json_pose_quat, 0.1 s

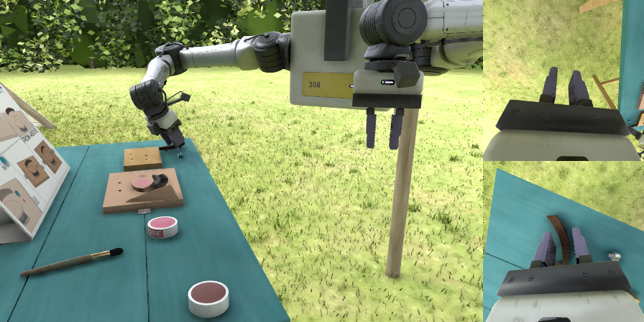R 290 -444 34, -49 11 -86, 23 97 0, 31. L 596 244 179, 12 3 -99, 24 -97 0, 22. Base. Camera 1219 372 330, -82 -50 -29, -52 85 -1
{"right": {"position": [0.290, -0.444, 0.034], "rotation": [0.259, -0.110, -0.959, -0.028], "gripper": 0.031}, "left": {"position": [0.596, 0.244, 0.179], "rotation": [0.008, -0.990, -0.123, -0.063], "gripper": 0.022}, "base": [0.000, 0.000, 0.000]}

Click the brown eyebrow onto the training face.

{"right": {"position": [0.290, -0.444, 0.032], "rotation": [0.257, -0.110, -0.960, -0.028]}, "left": {"position": [0.596, 0.243, 0.179]}}
